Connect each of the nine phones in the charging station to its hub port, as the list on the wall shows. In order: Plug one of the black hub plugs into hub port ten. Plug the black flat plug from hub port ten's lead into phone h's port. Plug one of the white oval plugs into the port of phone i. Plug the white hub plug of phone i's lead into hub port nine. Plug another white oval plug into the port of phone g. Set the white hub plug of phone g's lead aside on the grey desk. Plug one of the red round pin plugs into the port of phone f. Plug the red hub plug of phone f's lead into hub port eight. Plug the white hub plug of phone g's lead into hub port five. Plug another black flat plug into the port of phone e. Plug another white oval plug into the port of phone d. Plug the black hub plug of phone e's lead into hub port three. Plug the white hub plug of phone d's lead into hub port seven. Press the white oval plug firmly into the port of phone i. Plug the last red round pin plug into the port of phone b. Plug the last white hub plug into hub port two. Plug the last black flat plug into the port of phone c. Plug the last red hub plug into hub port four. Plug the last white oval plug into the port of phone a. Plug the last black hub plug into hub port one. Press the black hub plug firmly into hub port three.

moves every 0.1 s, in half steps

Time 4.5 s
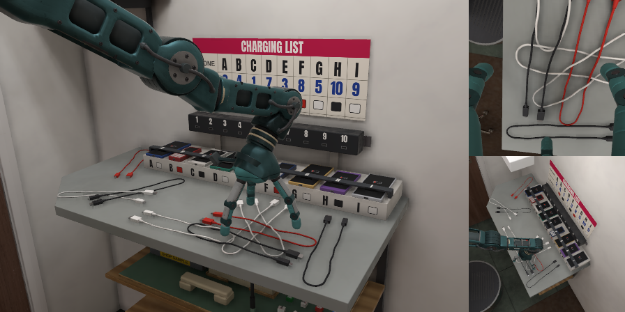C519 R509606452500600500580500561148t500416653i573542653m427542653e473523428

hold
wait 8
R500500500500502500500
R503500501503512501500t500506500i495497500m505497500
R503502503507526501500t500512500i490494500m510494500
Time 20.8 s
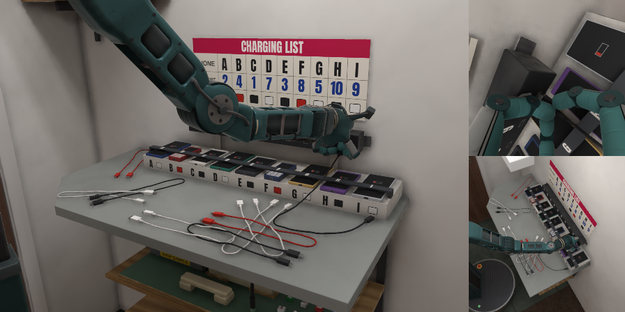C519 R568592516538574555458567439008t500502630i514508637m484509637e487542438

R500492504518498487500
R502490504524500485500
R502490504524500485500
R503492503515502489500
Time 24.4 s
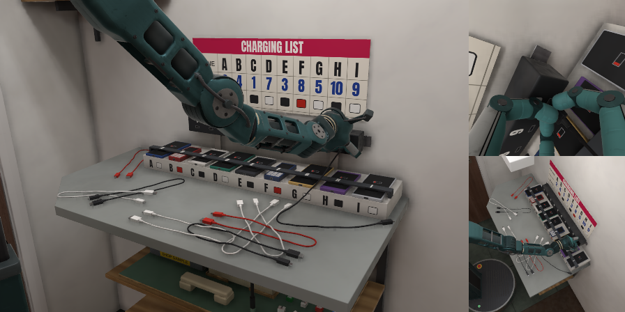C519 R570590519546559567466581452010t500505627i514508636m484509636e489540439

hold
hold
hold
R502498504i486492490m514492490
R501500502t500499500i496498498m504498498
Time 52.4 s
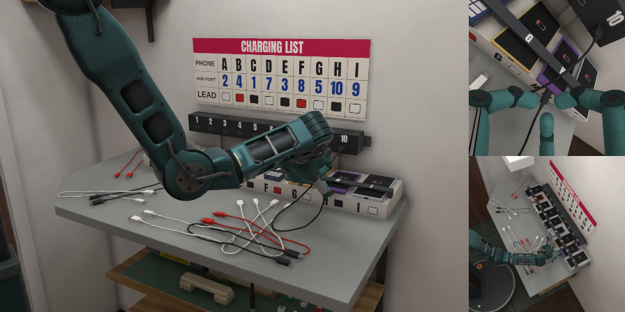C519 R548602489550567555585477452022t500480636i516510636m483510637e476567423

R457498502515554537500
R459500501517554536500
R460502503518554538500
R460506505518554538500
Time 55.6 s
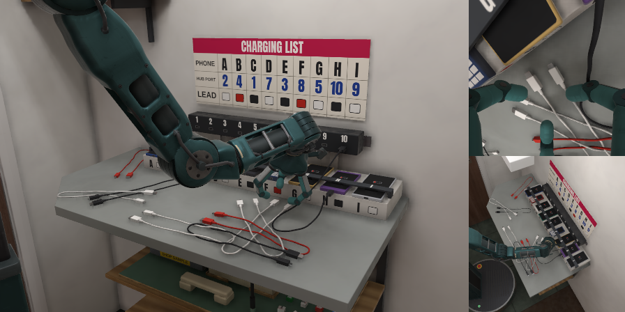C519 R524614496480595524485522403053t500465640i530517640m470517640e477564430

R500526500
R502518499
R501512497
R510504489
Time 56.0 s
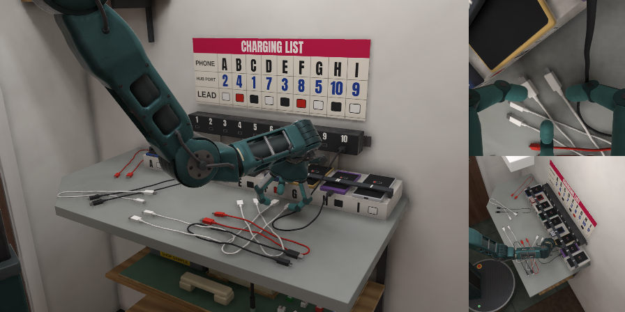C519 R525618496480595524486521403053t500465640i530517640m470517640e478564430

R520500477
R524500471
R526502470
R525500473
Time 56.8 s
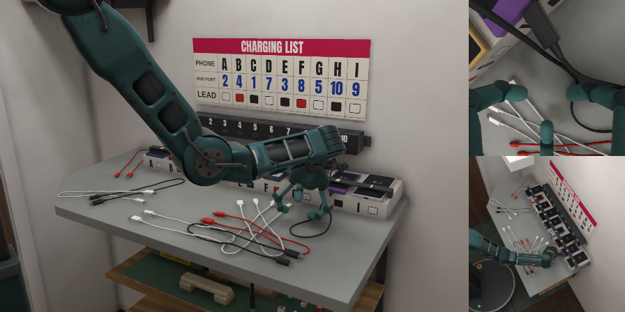C519 R535618484480595524485522403053t500465640i530517640m470517640e484562427

hold
R502498499
hold
hold
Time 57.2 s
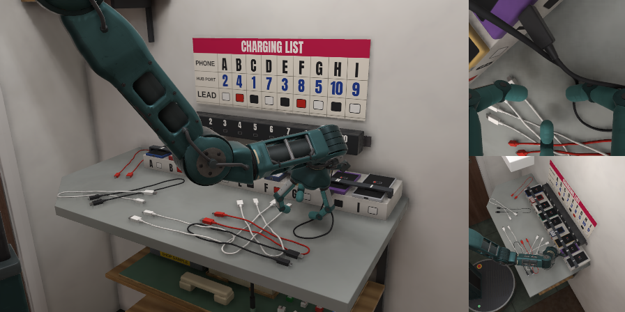C519 R535618484480595524485521403053t500465640i530517640m470517640e484562426

hold
R500500500
R499496503
R495490504
R494478505
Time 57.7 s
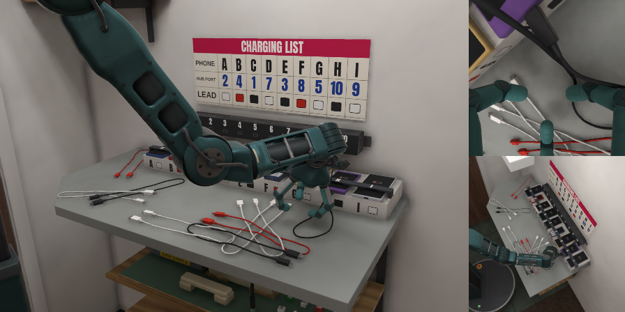C519 R535617484480595524485521403053t500465640i530517640m470517640e484562426

R493464508
R494454507
R497452503
R495464503501504497500t500507496i495497496m505497496
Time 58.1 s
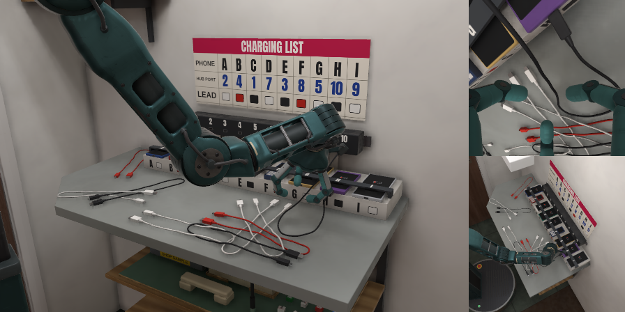C519 R534608485480595524485522403053t500465640i530517640m470517640e483562427

R486484504503512492500t500513496i491495496m510494496
R473500508505524487500t500512497i490494497m510494497
R462504513509534481500i494497499m505497499
R454508515513540476500t500502500i495497500m504497500
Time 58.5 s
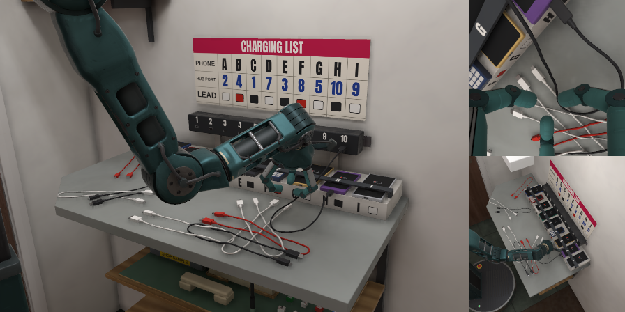C519 R528607488498595531469529409030t500478636i521512636m479512636e470569423

R449512515515542475500t500503500i496498500m504498500
R454514515515540475500t500504499i498499499m502499499
R465514514515532480500t500508496i494496495m507496495
R475514514513522485500t500499500i499500500m501500500
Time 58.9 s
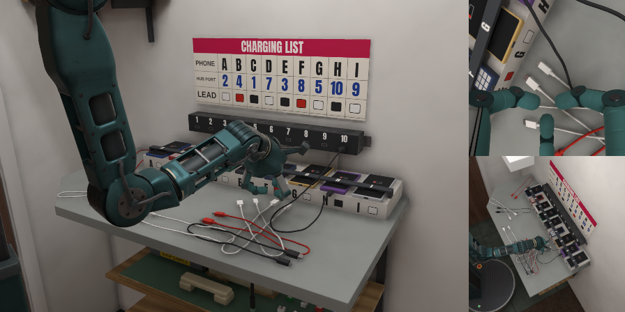C519 R520609491522590539453544424019t500483634i516509634m484509634e450574414

R485512511510514489500t500501499i494497498m505497498
R492508506507508492500t500497503i501501503m498501503
Rt500502499i498499499m502499499
R498502501t500499501i503502502m498501502
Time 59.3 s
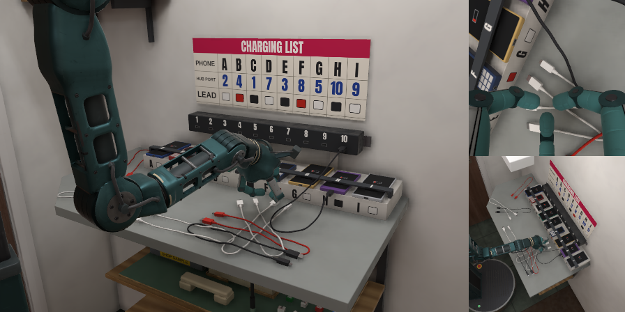C519 R519611492528587541451550428018t500482635i515508635m485509635e445575411

Ri502501501
hold
R504500509500498500500
R514504525500496500500
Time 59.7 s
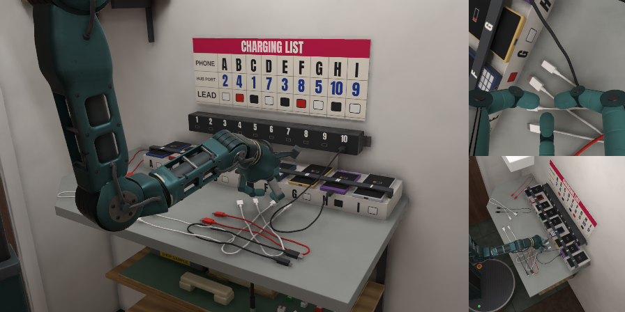C519 R519611494528587541452550428021t500481636i516510636m484509636e446575411

R520510535500488500500
R527518534500476500500
R531524525500470500500
R532526512500470500500
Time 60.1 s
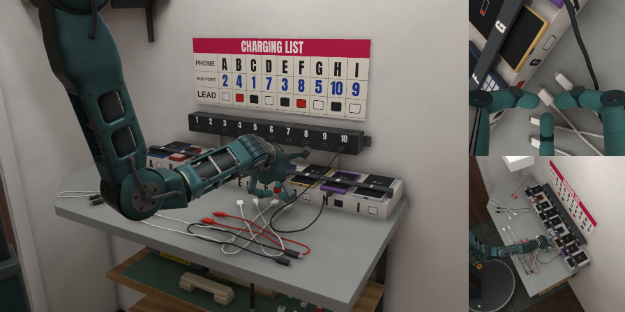C519 R525615500520587545465549420021t500481636i517510636m484509636e454573418

R530526499502476499500
R529526491502488499500
R524526489
R514522491
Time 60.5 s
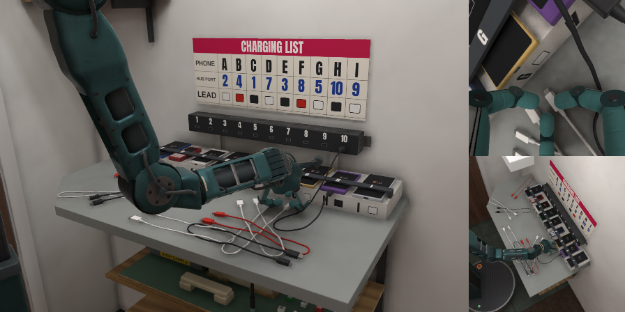C519 R530621499516586548472550418021t500481636i517510636m484509636e461572421

R505518496499508498500
R500510500499524498500
R497504499498536501500
R497502499498540501500
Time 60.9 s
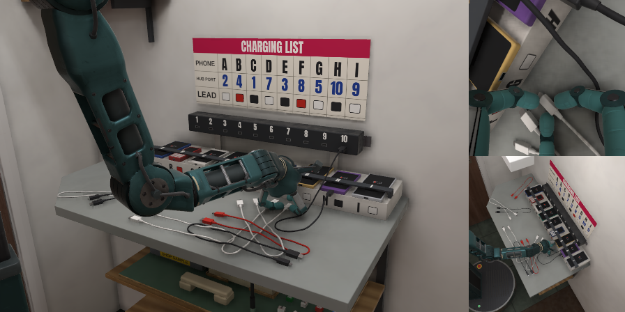C519 R531623498525587542456549425021t500481636i516510636m484509636e458572420

R498502501502530499500
R499504503502510499500m499501500
R501506502500496500500t500505500i496498500m504498500
hold
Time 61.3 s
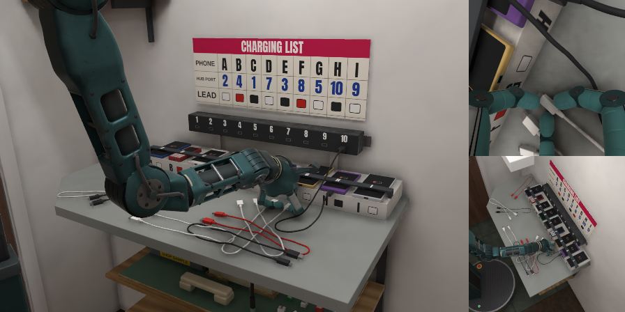C519 R531623498528587541452550428018t500483636i515509636m485509636e456573420

Rt500505500i496498500
Rt500504500i496498500m504498500
Rt500504500i501500500m499500500
Rt500504500
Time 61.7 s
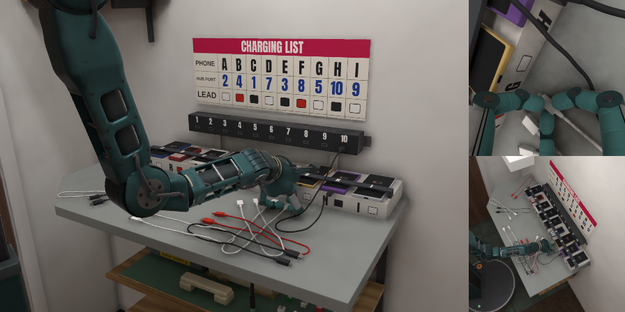C519 R531623498528587541452550428012t500488636i514508637m487508637e456573420

Rt500504500
Rt500504500
Rt500500499i498499499m501499499
Rt500502498i495497497m505497497
R500506500500500500500
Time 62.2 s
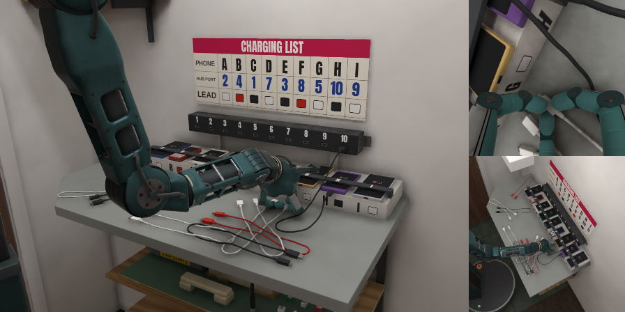C519 R531623498528587541452550428010t500491635i514508636m487508636e456573420

Rt500502499i495497497
Rt500502499i494497497m506497497
Ri494496496m507496496
Rt500502499i493496496
Rt500502499i492495495m508495495
R501500502t500502499m509495495
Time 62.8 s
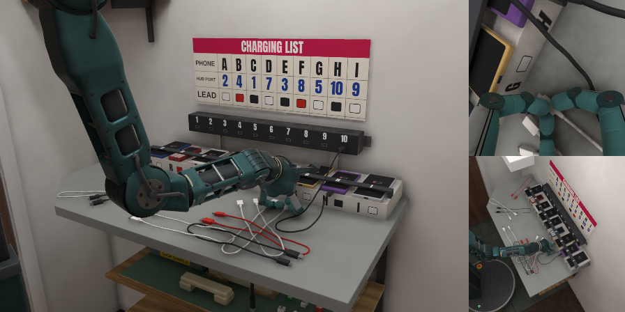C519 R531623498528587541452550428007t500495633i513508636m487508636e456573420

Rt500502499i490494494m510494494
Rt500502499i489494493m511494493
Rt500502499i488493492m512493492
R500502500t500503498
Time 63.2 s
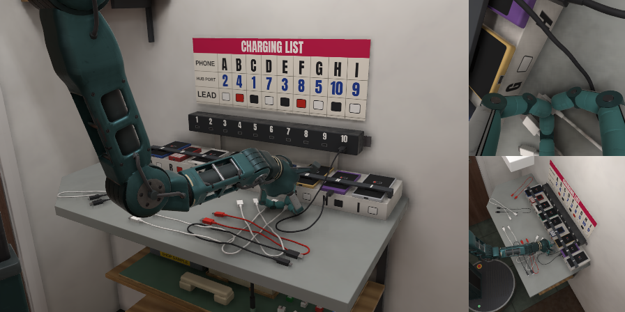C519 R531623498528587541452550428005t500497632i513508637m487508637e456573420

Ri487492491m513492491
R500504500t500502499i486492490m514492490
R501508497
R500510496t500501500
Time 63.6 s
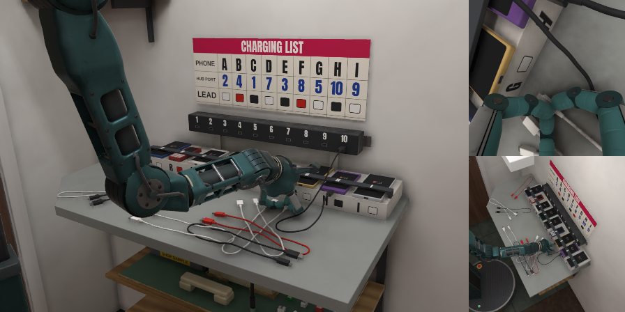C519 R531623498528586542452550428004t500500631i513508637m487508637e456573420

hold
Ri486492490
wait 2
R498506496t500502499i484491488m516490488
R498498496500500500500t500504497i481489485m519489485
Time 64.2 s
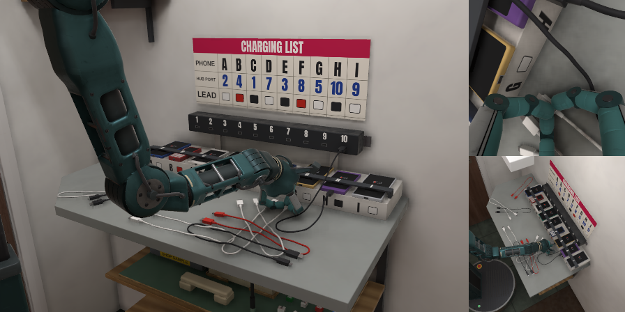C519 R531623498528586542452550428004t500500631i513508637m487508637e456573420

R494480492504500498500t500504497i480489484m520489484
R487460486505500497500t500503498
R477442469507500497500t500502499i479488483m521488483
R476430454507500497500
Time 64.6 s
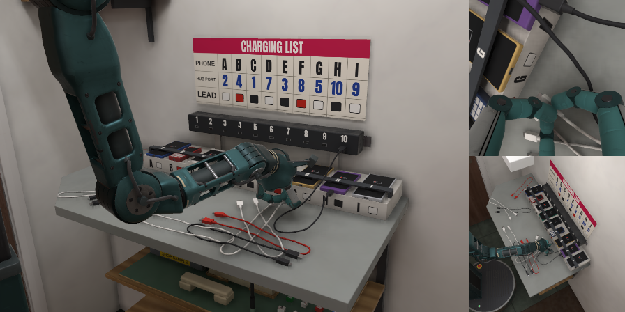C519 R528615494530585544452553430006t500504628i513508638m487507638e451574415

R502432442
R535440438t500501500m521488482
R569456448498500501500
R592472462496500502500
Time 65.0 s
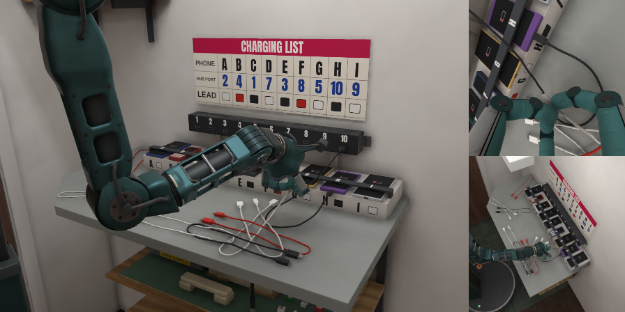C519 R534602482530584546453555431007t500506628i513508638m487507638e451574413

R605488469495500504500
R606496471495500504500
R605506475495500504500
R603516483
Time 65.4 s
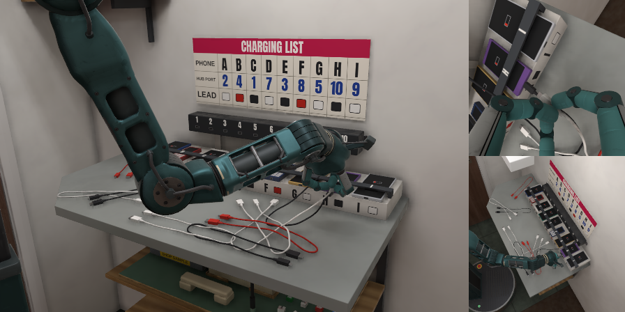C519 R557601476527586543451551429007t500506628i513508638m487507638e471569418

R586524500496498500500
R568528515495498498500
R547522525497498497500
R524516524
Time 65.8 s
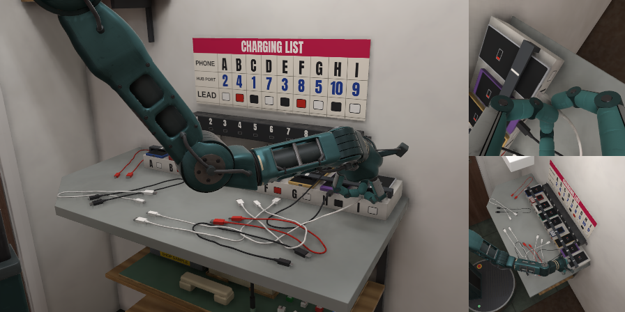C519 R573607478526587542452549427007t500506628i513508638m487507638e486562422

R503512505499498498500
R489512485
R489518481
R493522490
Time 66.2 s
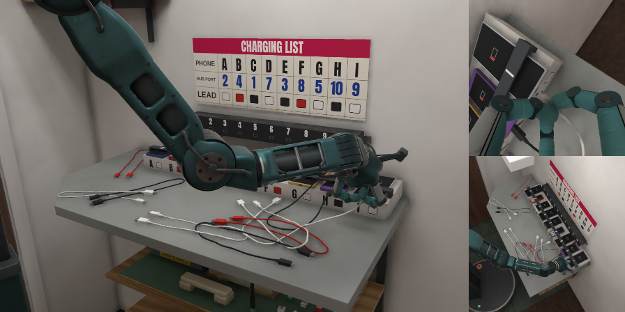C519 R572610477527587542454549427007t500506628i513508638m487507638e485562421

R498516496
hold
R500500500
hold
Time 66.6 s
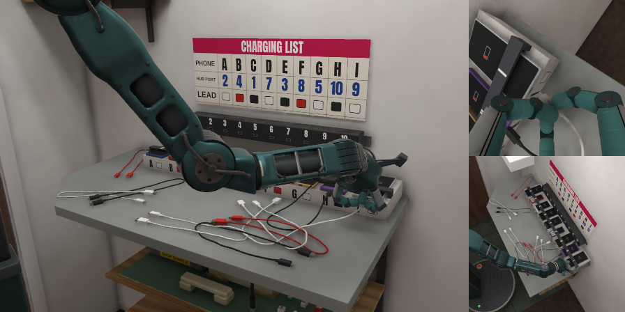C519 R572612477527587542453549427007t500506628i513508638m487507638e485562421

hold
hold
hold
R503496505499500498500
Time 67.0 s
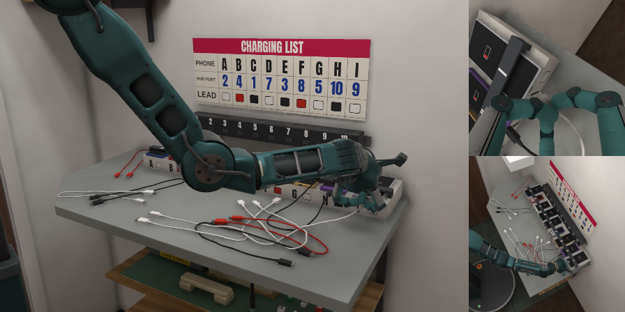C519 R572612477527587541454549427007t500506628i513508638m487507638e485562421

R505494511500498496500
R505494511
R504498509
R503498505
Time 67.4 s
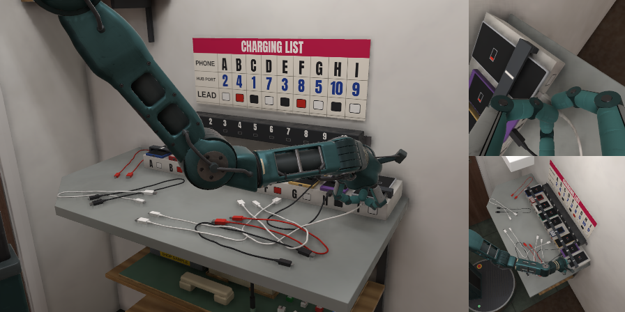C519 R573611479528586542455550426007t500506628i513508638m487507638e486562422

R501498502
R501500502
hold
R502500504
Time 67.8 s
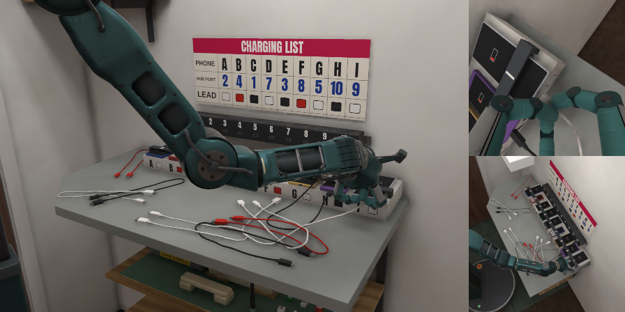C519 R573611479528586542455550426007t500506628i513508638m487507638e486561422

R503500505
hold
R504498505
hold
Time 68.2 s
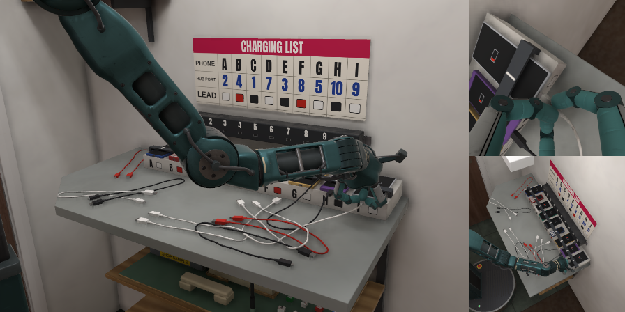C519 R573611479528586542455550426007t500506628i513508638m487507638e487561422

hold
hold
hold
R505500506t500501500i477487480m523487480
R507498510502500499500t500502499i477486479m523487479
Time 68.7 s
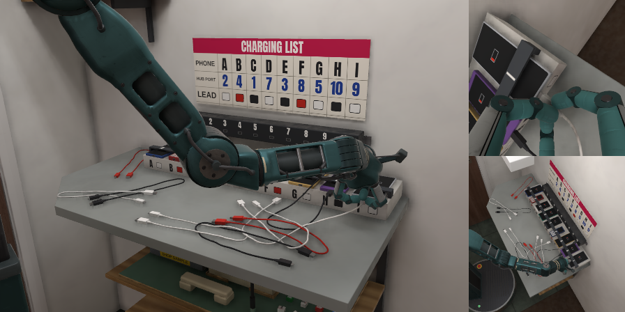C519 R573611479528587542455550426007t500506628i513508638m487507638e487561422

R505498511514500491500
R507498510527500483500
R506498508532500479500
R506498508532500479500
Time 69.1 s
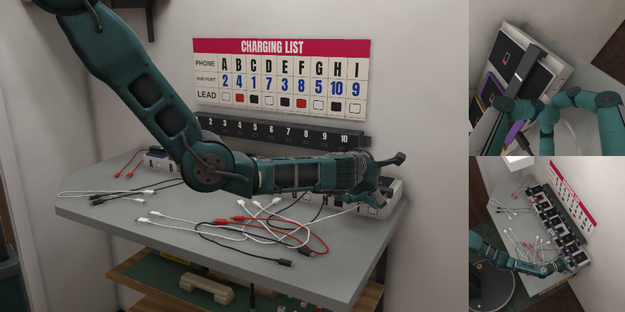C519 R574610481536576554461565435008t500508627i513508638m487507638e485563420

R506498508528500480500
R506496508522500485500
R508496507512500492500
R509496509505500496500
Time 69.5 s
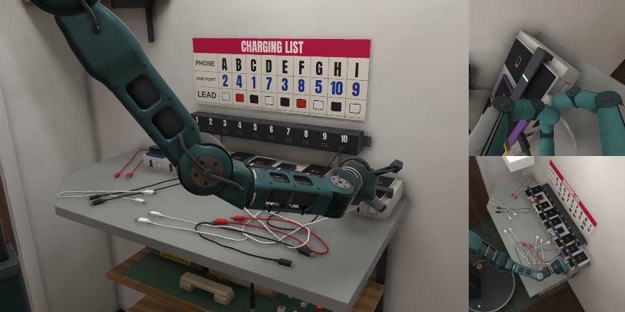C519 R574610481542563565468578446008t500508627i513508638m487507638e485563419

hold
hold
hold
Rt500499501
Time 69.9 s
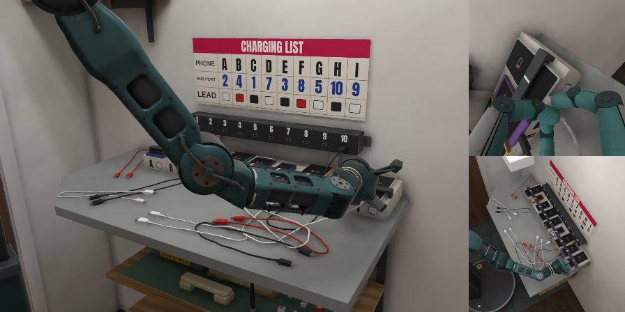C519 R574610481543562565468578446008t500508626i513508638m487507638e485563419

hold
R504500505t500497502i479488481m521488482
R502500504t500488506i488493490m512493490
Rt500478509i499500496m500500497
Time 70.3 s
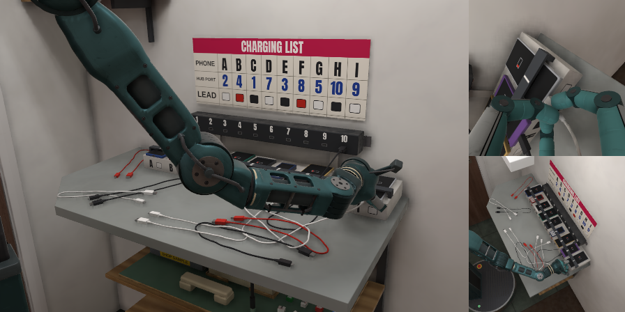C519 R574610481543562565468578447006t500505628i513508638m488507638e485563419

Ri504502498m496502498
R501500502t500484505m495503499
R498500496i504502500m495503500
R495498494m498501501
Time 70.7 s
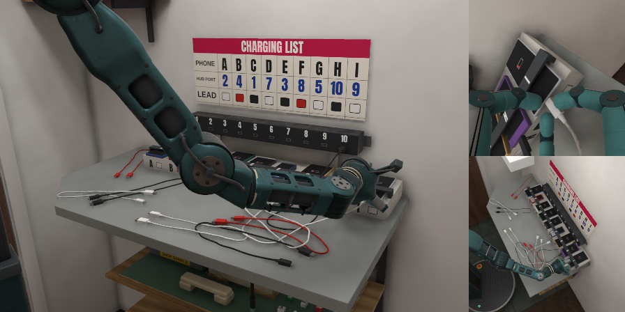C519 R574610482543562566469578447020t500483636i516509636m483510636e485563419

R495494494t500498500i501500500
R497496495
hold
hold
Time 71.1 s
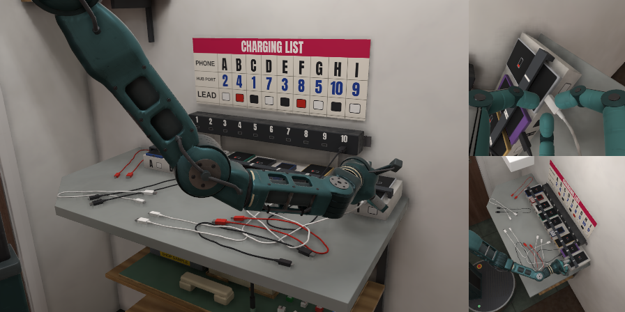C519 R574609481543562566469578447023t500481636i517510636m483510637e484564418

hold
R497490499
R497480497
R495470494
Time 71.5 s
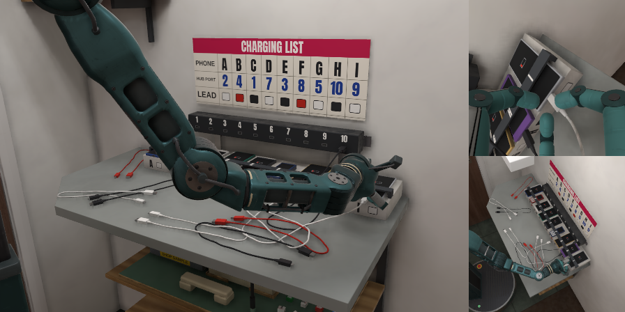C519 R573607480543562566468578447023t500481636i517510636m483510637e482564418

R490464489t500497500i502501500m498501499
R474476486497494503500t500491500i507504500m493504499
R452492482494488505500t500487501i511507501m488507501
R427502476489480510500t500488503i511507504m488507504
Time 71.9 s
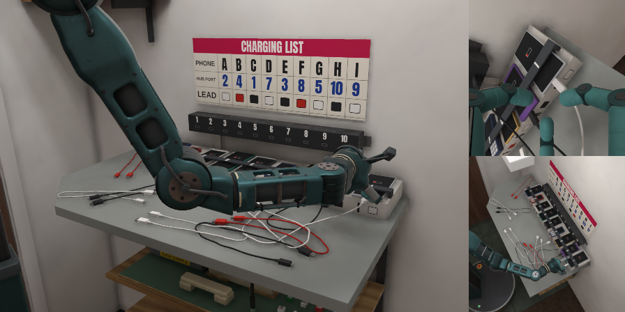C519 R566602477537565566470576442041t500471637i525514637m475514637e476568416

R405502471484474514500
R389500470481472516500
R382500469478472519500
R381498471474472521500
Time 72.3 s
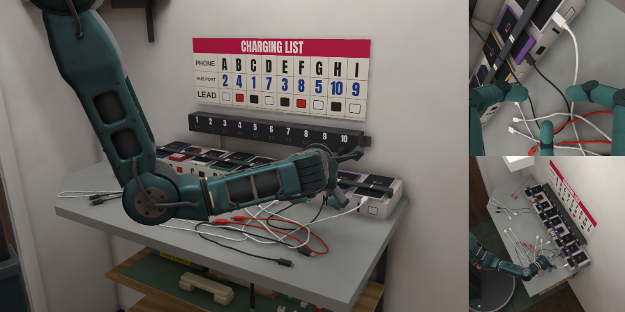C519 R541603470516578560474562426053t500466639i530517640m470518640e464572412

R381498471471474522500
R381500471469474523500
R384502472469474523500t500499501
R399514476468476521500
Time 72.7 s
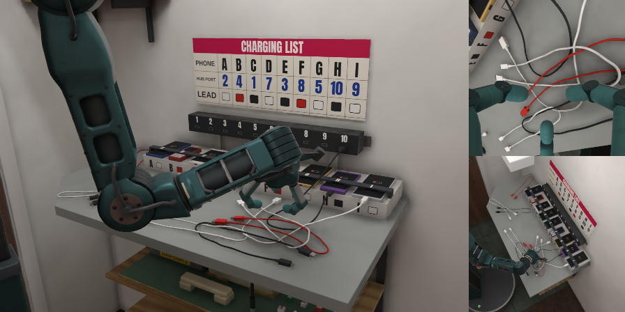C519 R518603464496590544480543412053t500465640i530517640m469518640e454574410

R421526481470480521500
R451536490476484515500
R477540497481490511500
R494540501490494507500
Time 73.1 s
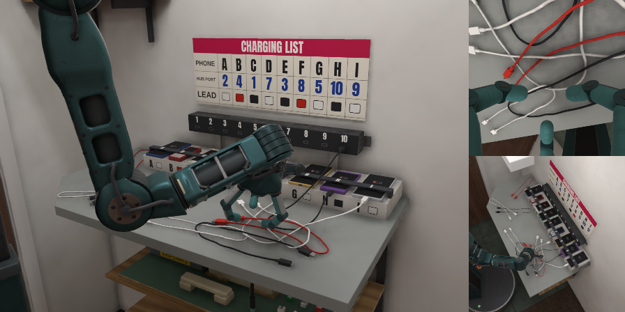C519 R506611461481595525487522403054t500465640i530517640m469518640e452574411

R500536500
R500530500
R500524500
R500516500
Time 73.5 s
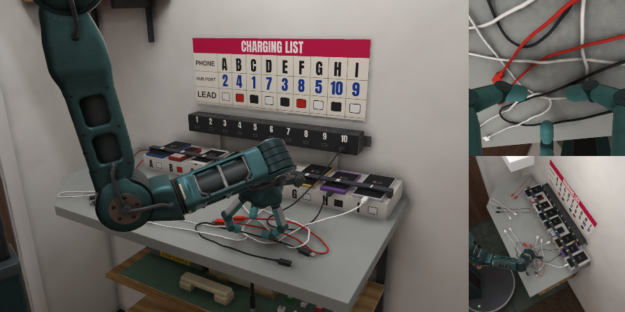C519 R506618461480595524487522403054t500465640i530517640m469518640e452574411

R499510498
R490504487
R481502473
R473500466
